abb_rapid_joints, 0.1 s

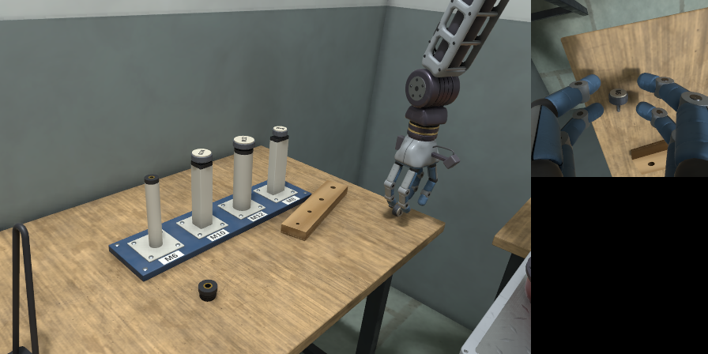R joints 23 26 134 0 21 -103, 656 -151 811, -1 0 -100, 16 99 0, 39, tips 18 -28 147, 18 27 146, -18 27 147, -18 -27 146. Torso joints 357. Base. Camera 318 695 1261, 60 -67 -44, -72 -69 6
MoveAbsJ [22.9,25.8,134.0,-0.2,20.7,-103.3], vmax, fine, tool0;
g_MoveTo 38.9;
Set_thumb [18.1,-27.6,146.7];
Set_index [18.4,27.3,146.5];
Set_middle [-18.4,27.3,146.6];
Set_ring [-18.4,-27.4,146.4];
Set_torso [357.0];
Set_base [0.0,0.0,0.0];

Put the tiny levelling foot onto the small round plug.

MoveAbsJ [23.1,26.8,133.8,-0.2,19.8,-102.2], vmax, fine, tool0;
g_MoveTo 39.1;
Set_thumb [18.1,-27.0,146.6];
Set_index [18.4,27.1,146.4];
Set_middle [-18.4,27.2,146.6];
Set_ring [-18.4,-27.2,146.4];
